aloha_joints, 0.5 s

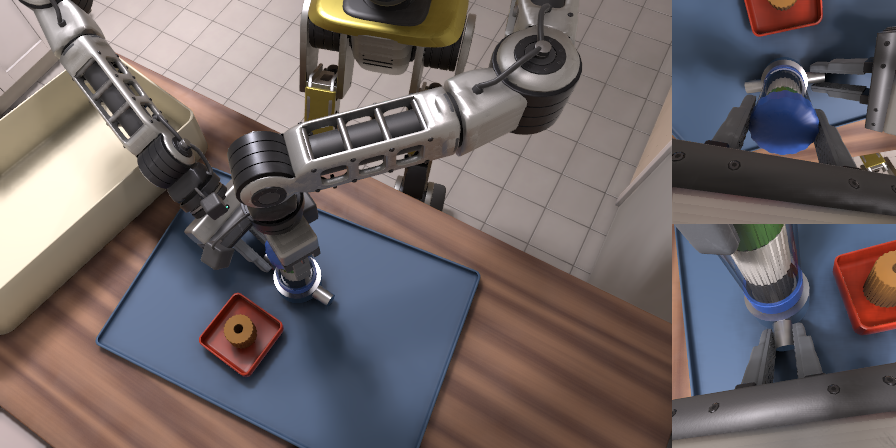R joints 74 44 -103 95 -72 21 -40, 490 -66 845, 27 71 -65, 94 -35 0, 20. L joints 89 4 -91 64 -91 89 -163, 510 -14 943, 0 1 -100, -69 -73 -1, 59. Torso joints 412. Base. Camera 749 144 1590, -41 -15 -90, -26 96 -4
[1.549, 0.073, -1.585, 1.118, -1.588, 1.551, -2.853, 0.54, 1.287, 0.776, -1.803, 1.651, -1.265, 0.367, -0.702, 0.18, 0.412, 0.000, 0.000, 0.000]

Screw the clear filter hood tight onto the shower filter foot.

[1.546, 0.082, -1.581, 1.132, -1.591, 1.544, -2.547, 0.64, 1.282, 0.777, -1.798, 1.650, -1.258, 0.368, -0.707, 0.00, 0.412, 0.000, 0.000, 0.000]
